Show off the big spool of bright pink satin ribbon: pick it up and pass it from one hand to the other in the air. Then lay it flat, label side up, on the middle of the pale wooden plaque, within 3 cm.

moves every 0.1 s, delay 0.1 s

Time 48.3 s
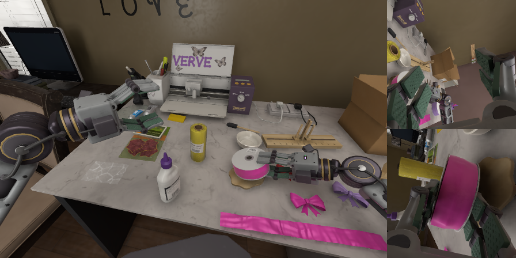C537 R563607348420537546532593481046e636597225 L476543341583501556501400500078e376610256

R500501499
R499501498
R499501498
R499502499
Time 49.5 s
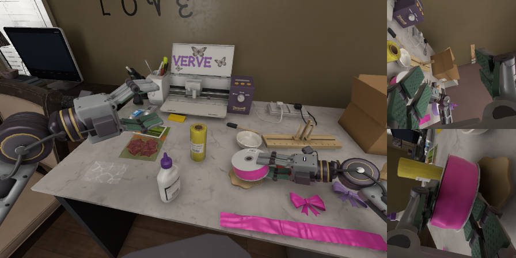C537 R563609349419536547531593481046e635598225 L476543341583501556501400500078e376610256

hold
hold
hold
R500500498499500498500
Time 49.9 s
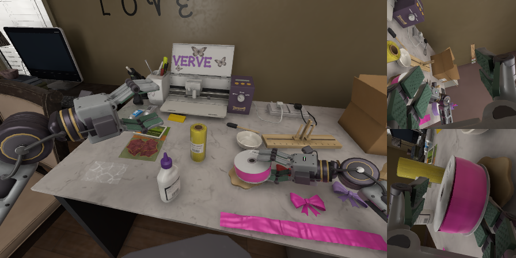C537 R563609349420537547532593481076e635598225 L476543341583501556501400500078e376610256

R501501498498500497500
R502502497498500496500
R503503497498500495500
R503503497497500494500
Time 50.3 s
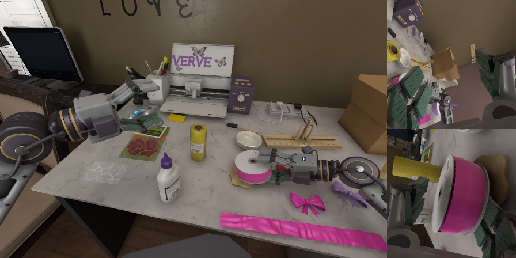C537 R564609348421540546535592480076e637596225 L476543341583501556501400500078e376610256

R503503497497500495500e503497505
R503503497497500495500e500503504
R502502498498500496500
R501501498498500496500e501499505
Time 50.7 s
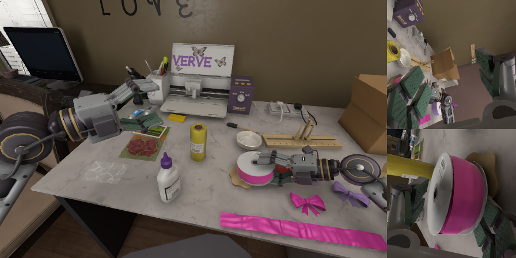C537 R565612347425549544542587475076e638594226 L476543341583501556501400500078e376610256

R501502498498500496500
R501502498498500497500
R503502497499500497500
R505501496499500498500
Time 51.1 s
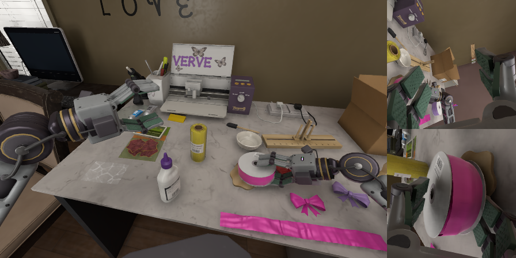C537 R566613347427554542547584473075e638594227 L476543341583501556501400500078e376611256

R506499495e495508496
R506499495e492513495
R505499496e493512496
R503499497e496507498
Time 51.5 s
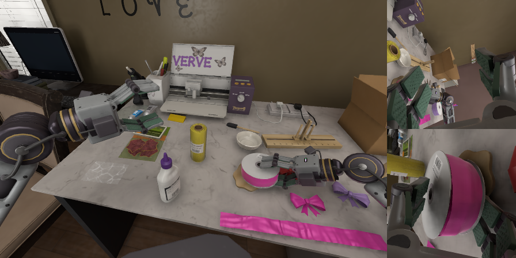C537 R569614346428555542548583472074e636597225 L476543341583501556501400500078e376611256

hold
hold
hold
hold
R499496499499500499500
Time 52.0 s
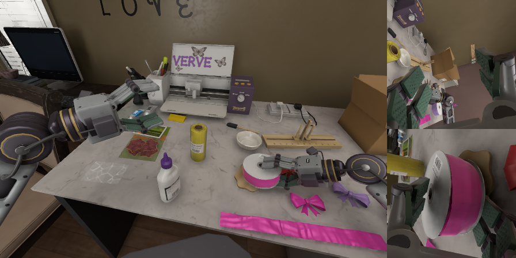C537 R570614345428555542548583472074e635598224 L476543341583501556501400500078e376610256

R499493499499500497500
R497491500498500496500
R495491500497500494510
R493492502496500493500
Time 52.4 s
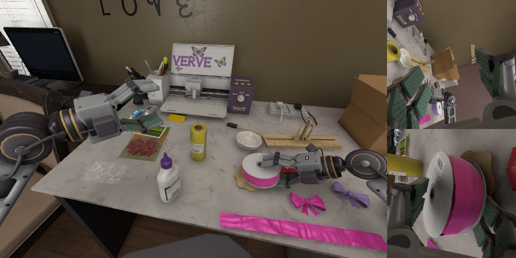C537 R569611345431560540552580470076e637596226 L476543341583501556501400500078e376610256

R490494504495500492516
R488496506495500491500
R488498506495500490512
R488501505495500491500
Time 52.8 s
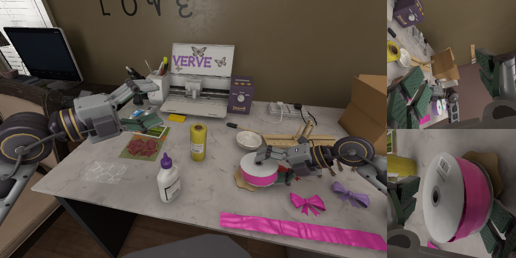C537 R565610348439571535561571464098e642589236 L476543341583501556501400500078e376610256

R489503504496500491500
R493504502496500492500
R496504500496500493500
R498503500497500495500
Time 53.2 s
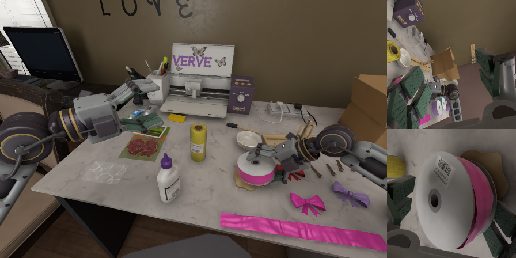C537 R561612349447579530569561460105e647580249 L476543341583501556501400500078e376610255

R499501499499500497500
hold
hold
hold
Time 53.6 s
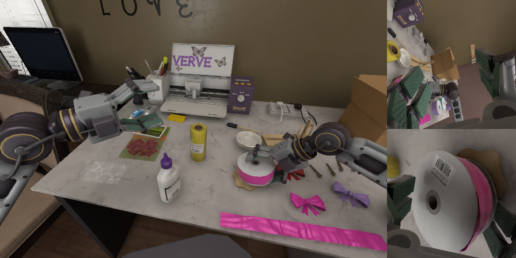C537 R561613350452583528572556458105e647577252 L476543341583501556501400500078e376610255

R501499499
R502501498
R503502497
R503502496
R503502497
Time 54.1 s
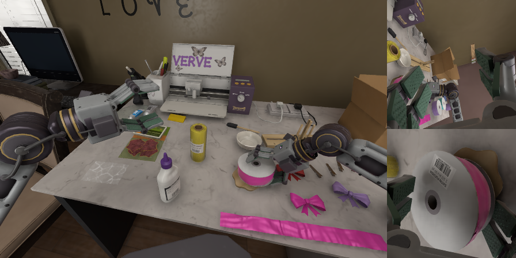C537 R562614349451583528572556459105e647578251 L476543341583501556501400500078e376610255

R503502497
R503501497
R503500496
R505499496
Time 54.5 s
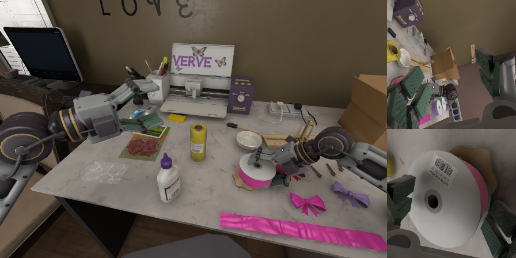C537 R564616348451583528572556459105e647579248 L476543341583501556501400500078e376610255

R507497495
R506490495
R506483495500500499507
R509472495e500499500
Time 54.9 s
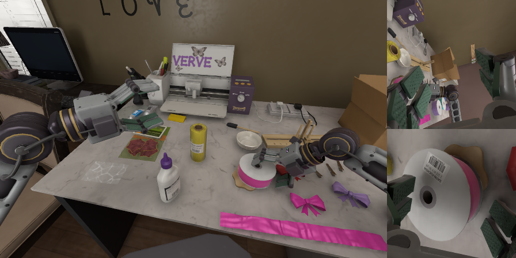C537 R566614347451583528571556459105e646581245 L476543341583501556501400500078e376610256

R512462494e500499500
R514458494e500500502
R514459495
R511467496
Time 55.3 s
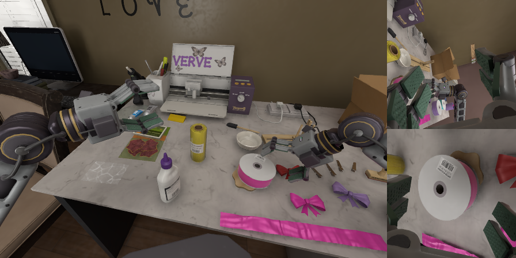C537 R571600345452583529572556459112e646582244 L476543341583500556501400500078e376611255

R506477497
R503488499
hold
hold
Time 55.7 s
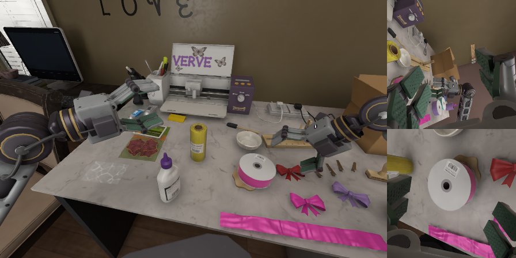C537 R575591344452583528572556459112e646582246 L476543341583501556501400500078e376610256

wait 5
R499498498
hold
hold
hold
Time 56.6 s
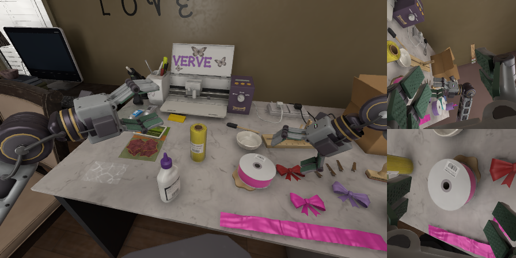C537 R575590344452583528572556458112e646582246 L476543341583501556501400500078e376610256

hold
hold
hold
hold
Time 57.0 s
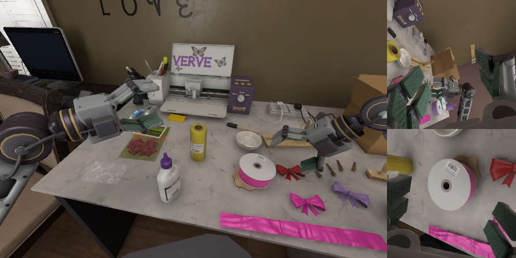C537 R575590344452583528572556458112e646582246 L476543341583501556501400500078e376610255

done
